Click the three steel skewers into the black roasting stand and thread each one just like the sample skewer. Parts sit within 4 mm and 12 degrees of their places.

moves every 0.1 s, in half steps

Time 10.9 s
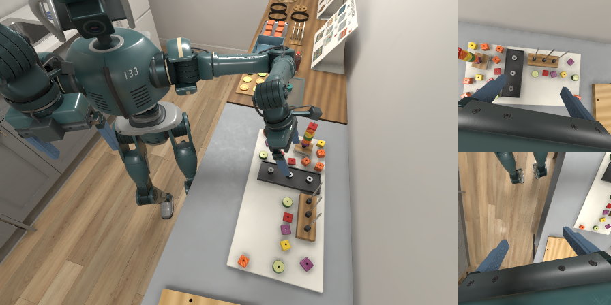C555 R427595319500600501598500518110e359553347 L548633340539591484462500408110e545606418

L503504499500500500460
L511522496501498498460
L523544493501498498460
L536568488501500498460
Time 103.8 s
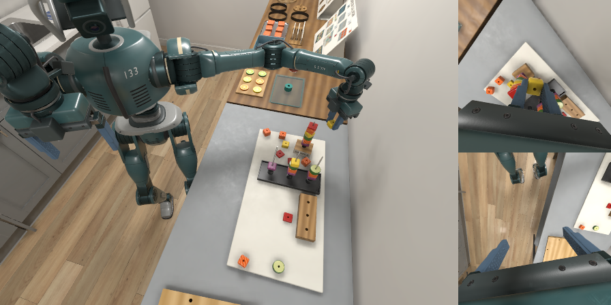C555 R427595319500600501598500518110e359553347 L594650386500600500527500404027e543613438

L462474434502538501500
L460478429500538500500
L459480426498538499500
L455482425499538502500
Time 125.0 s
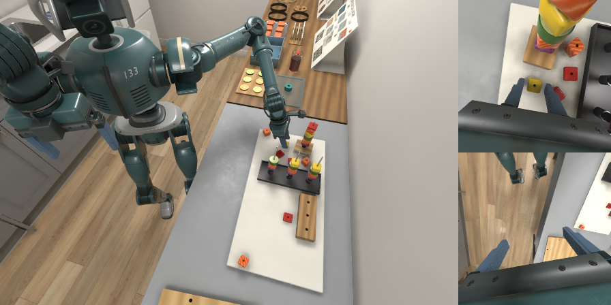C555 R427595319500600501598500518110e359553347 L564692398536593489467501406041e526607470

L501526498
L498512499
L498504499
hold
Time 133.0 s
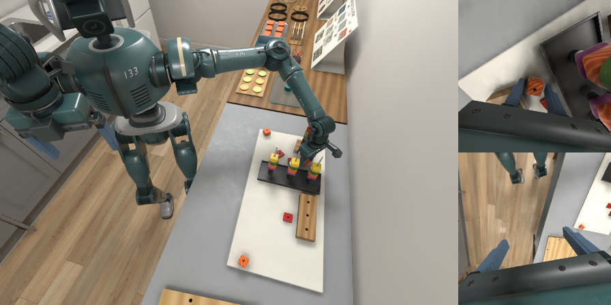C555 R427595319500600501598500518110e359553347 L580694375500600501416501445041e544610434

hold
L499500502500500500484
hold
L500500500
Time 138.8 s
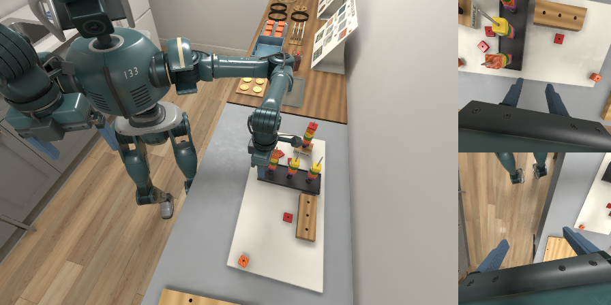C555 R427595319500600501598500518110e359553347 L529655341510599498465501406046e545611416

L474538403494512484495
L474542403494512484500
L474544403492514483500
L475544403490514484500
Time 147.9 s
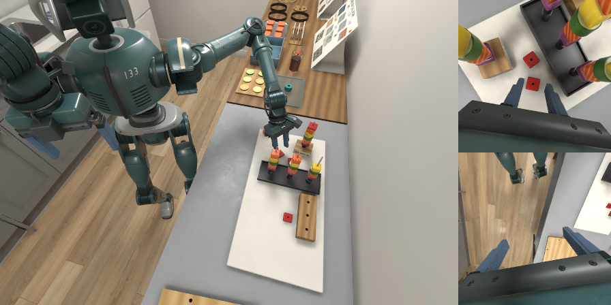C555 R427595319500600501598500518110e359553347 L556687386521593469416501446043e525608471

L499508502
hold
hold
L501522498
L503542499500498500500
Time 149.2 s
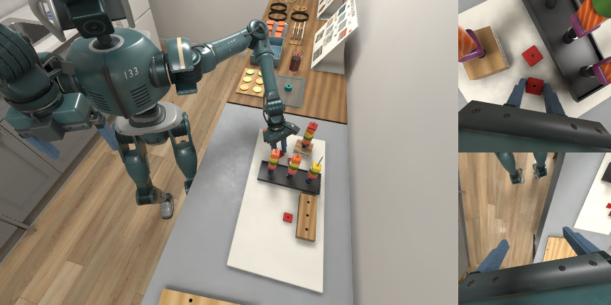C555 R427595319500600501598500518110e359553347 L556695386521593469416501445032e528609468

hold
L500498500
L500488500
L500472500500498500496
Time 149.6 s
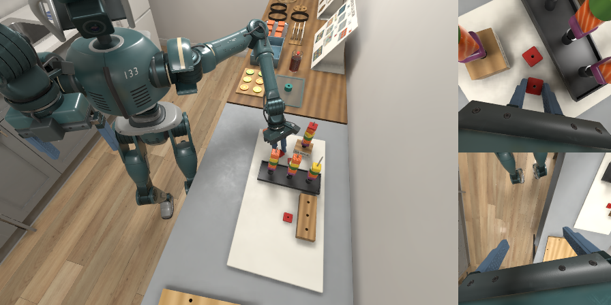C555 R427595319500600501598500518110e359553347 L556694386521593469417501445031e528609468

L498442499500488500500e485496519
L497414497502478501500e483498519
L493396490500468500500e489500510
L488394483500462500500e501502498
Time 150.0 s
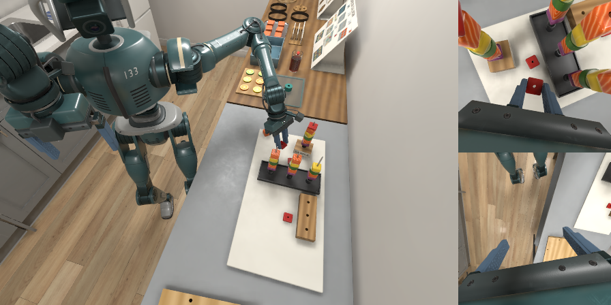C555 R427595319500600501598500518110e359553347 L555675385526593473427501431031e525608471

Re499498502 L479396473500460500500e518502480
Re497498501 L471402463502460501500e534502458
L465406456502460501500e546506442
L461410450500460500500
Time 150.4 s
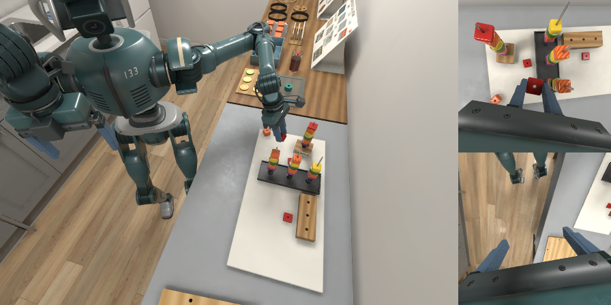C555 R427595319500600501598500518110e359553347 L549655378533593482450501413031e531609464

L456422443500462500500
L451440438500466500500
L458474448500474500500
L469504462500484500500
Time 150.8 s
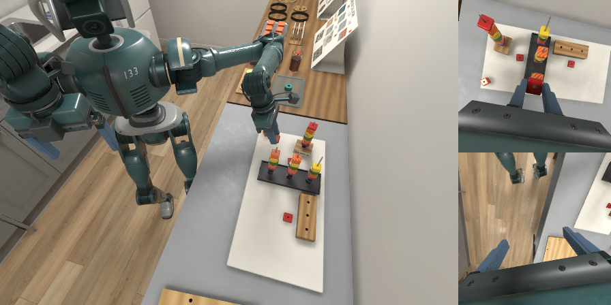C555 R427595318500600501598500518110e359553347 L541645367536593489469501405031e541609445

L483514479500492500500
hold
hold
hold
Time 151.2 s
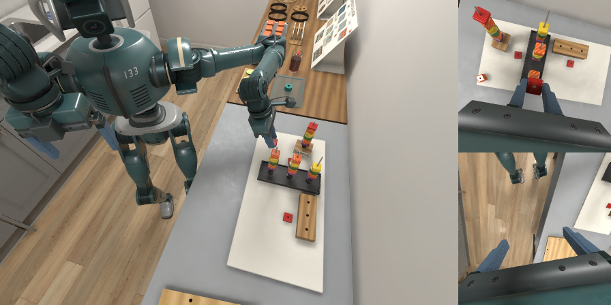C555 R427595319500600501598500518110e359553347 L539647365537593490472501404031e542609440

L515502496499500502500
L530504492
L527508493
L515512496
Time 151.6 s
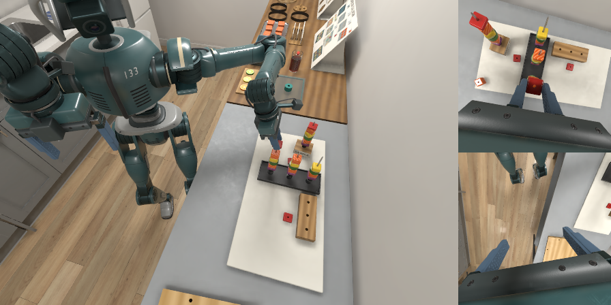C555 R427595319500600501598500518110e359553347 L543648363536593490472500404031e542609441

L504516500
L502520501
L500526500
L500532500
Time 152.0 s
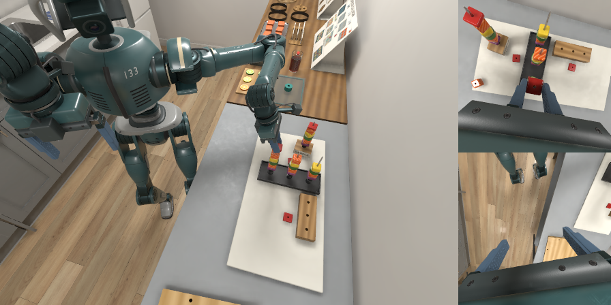C555 R427595319500600501598500518110e359553347 L544653363536593490472501404031e542608442

L498532499
L500530500500500500518
L499520502
hold
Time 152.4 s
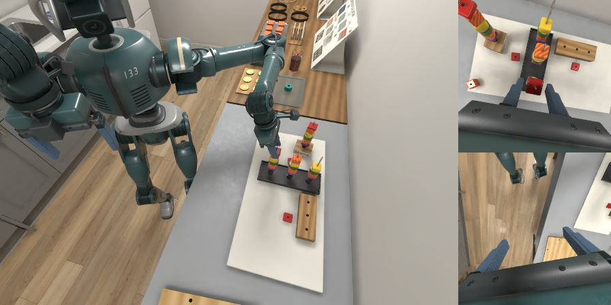C555 R427595319500600501598500518110e359553347 L544658363536593490472501404049e542608442

hold
hold
hold
L501472498
L502444496
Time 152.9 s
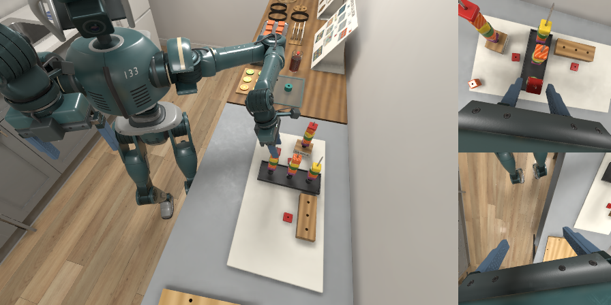C555 R427595319500600501598500518110e359553347 L544654363536593490472500404049e542608442

L502436481
L506452463
L512492440
L516536421500500500495
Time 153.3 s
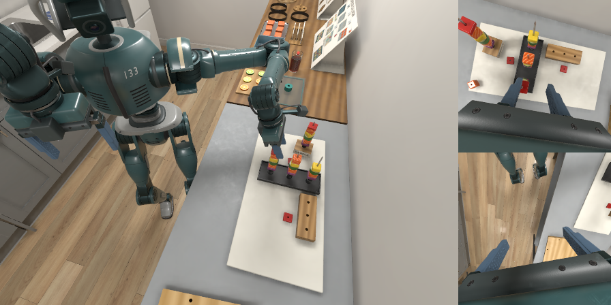C555 R427595319500600501598500518110e359553347 L545648354536593490472501404049e544609434

L516564415
L514572416
L515574419
L514576421e499516429
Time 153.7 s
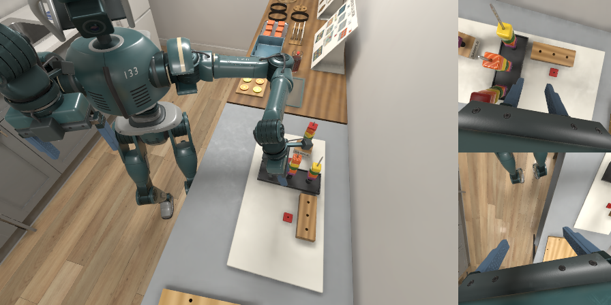C555 R427595319500600501598500518110e359553347 L549663337535593491472501404044e545612418

L516578421
L516576421498502499500
L517578429
L517576438
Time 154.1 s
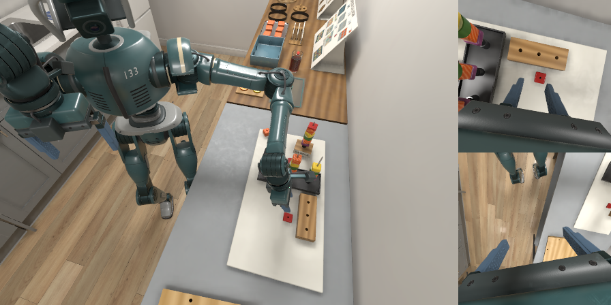C555 R427595319500600501598500518110e359553347 L552679322535593490472501404044e543617403

L518564460
L515548481
L510526493
hold
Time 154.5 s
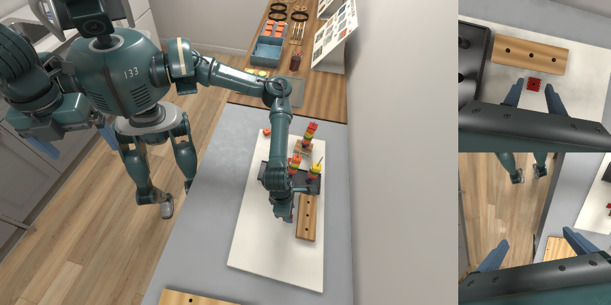C555 R427595319500600501598500518110e359553347 L554687318535593490471501404044e541621397

hold
hold
L500522500
L498544499501502498500
L498546499
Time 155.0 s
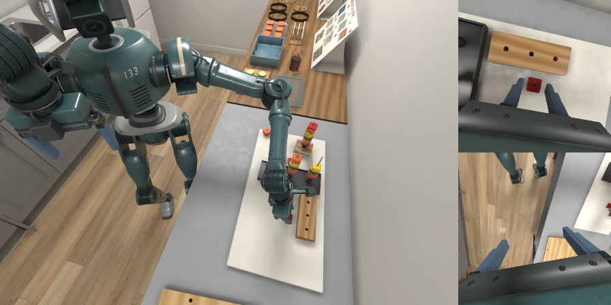C555 R427595319500600501598500518110e359553347 L554692318536593490471501404044e541622396

L498528499
L500512500
hold
hold
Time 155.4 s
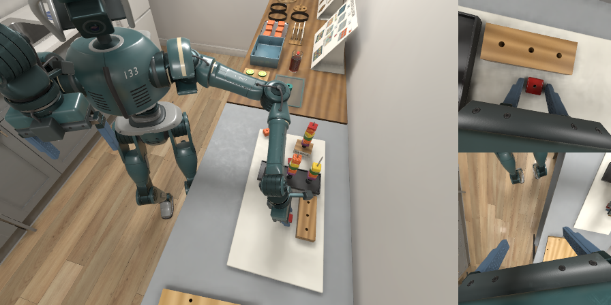C555 R427595319500600501598500518110e359553347 L554695317536593490470501404044e541624395

L500500500500500500484
hold
hold
hold
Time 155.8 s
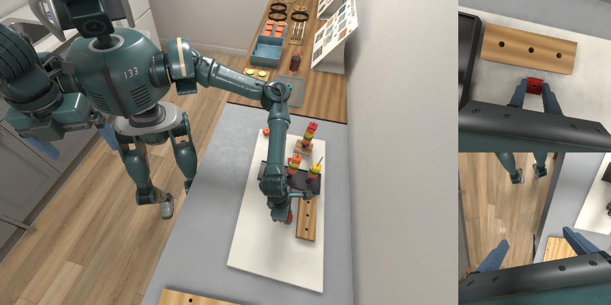C555 R427595319500600501598500518110e359553347 L554695317536593490470501404031e541624395

L500498500
L500488500
L499474502500500500496
L494450513
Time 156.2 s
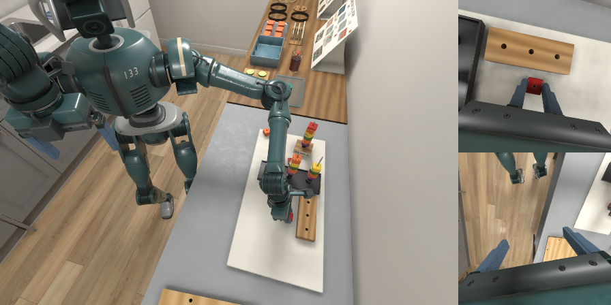C555 R427595319500600501598500518110e359553347 L554692318536593490470501404030e541623396

L490430526
L494416543
L501414555
L505414562501498503500
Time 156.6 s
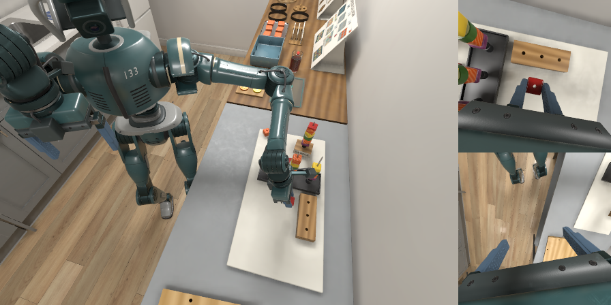C555 R427595319500600501598500518110e359553347 L553674327537593490470501404030e544617405

L507416562
L508418565502498501500
L508418565
L509420568
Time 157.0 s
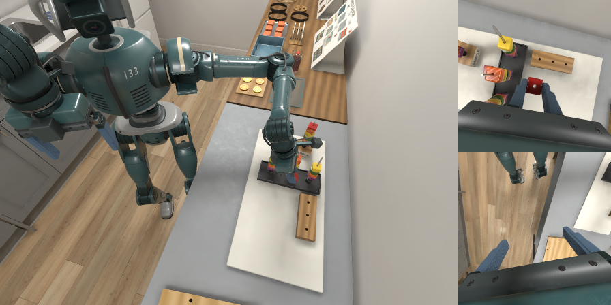C555 R427595319500600501598500518110e359553347 L555657340536593490472501404030e545612419

L510424570
L508436574
L508452574500498500500
L508482561
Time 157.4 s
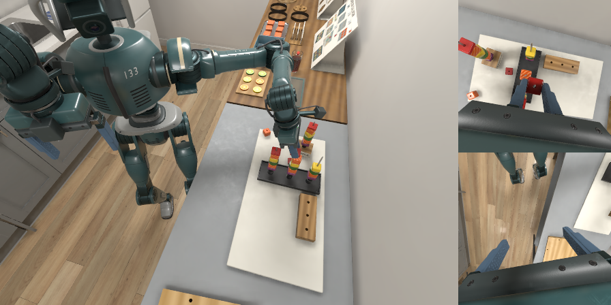C555 R427595319500600501598500518110e359553347 L556645355536593490472500404030e544609433

L504506544
L501512522
hold
hold
hold
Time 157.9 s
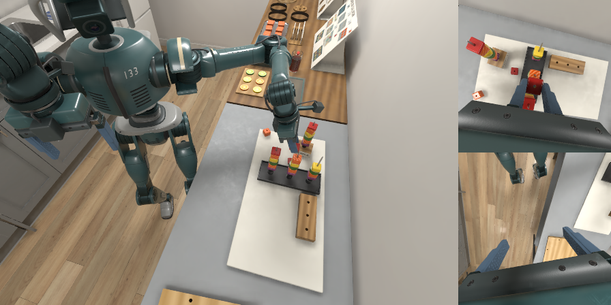C555 R427595319500600501598500518110e359553347 L556646360536593490472501404030e543608439

L518504495
L532508492
L527512493
L513514495
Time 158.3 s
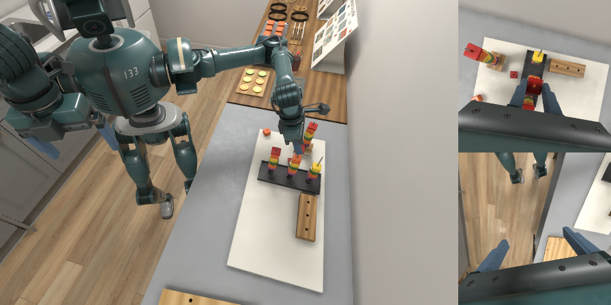C555 R427595319500600501598500518110e359553347 L561648358536593491472501404030e543608438

L505516498
L503520499
L500526500
L500530500
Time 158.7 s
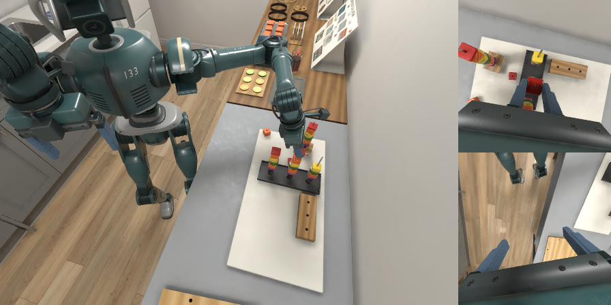C555 R427595319500600501598500518110e359553347 L562652358536593490472501404030e543608438

L500532500e502506501
L500530500502500501519e502506501
L500518500e500504500
hold
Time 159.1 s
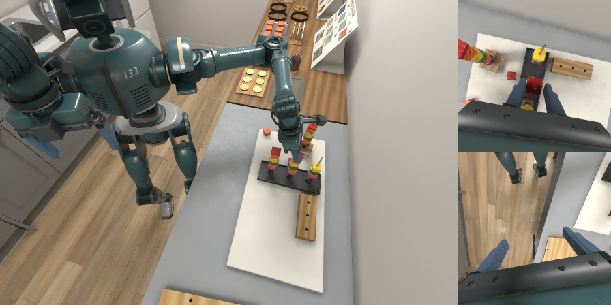C555 R427595319500600501598500518110e359553347 L562658358536593491472501404043e543609438

hold
hold
hold
L489476504500496500500
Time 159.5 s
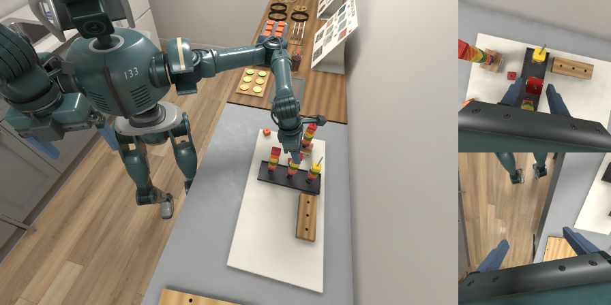C555 R427595319500600501598500518110e359553347 L562658358536593491473502404049e543609439

L479456512500490500500
L471464540500484500500
L470492567500480500500
L471520588500474500500e477496571
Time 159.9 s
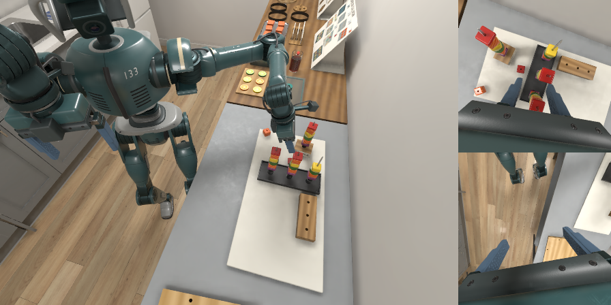C555 R427595319500600501598500518110e359553347 L556652368537593495485501401049e541608444

L473542593500472500492e470498576
L477552595500470500500
L479556596502470501500
L480558594502470501500
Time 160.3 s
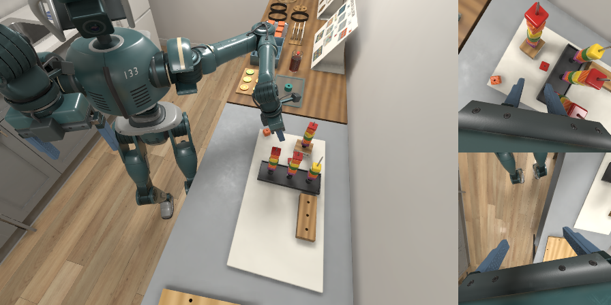C555 R427595319500600501598500518110e359553347 L551663388538593503506501400041e534607460

L480560592500470500500e455490565
L480560592500470500500e453494560
L481560590500472500500
L481562586502476501500
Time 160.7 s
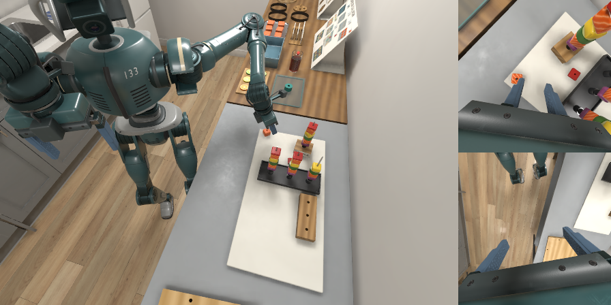C555 R427595319500600501598500518110e359553347 L547676407537592511527501404041e524604472

L483562576500478500500
L489556550500482500500
L494544524500488500500
L499526506
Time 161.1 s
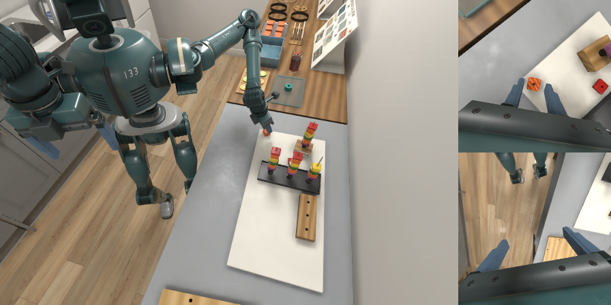C555 R427595319500600501598500518110e359553347 L544686416535592515537501407041e520603476

hold
hold
hold
L501516498499502502500
L501530498e509510495
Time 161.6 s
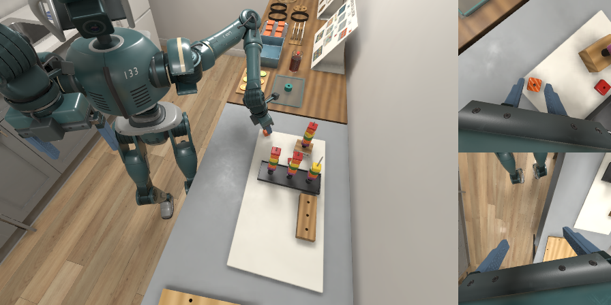C555 R427595319500600501598500518110e359553347 L544687416535592515537501407041e521603475

L501532498e511514490
L500522500500502500500
L500512500
L500504500
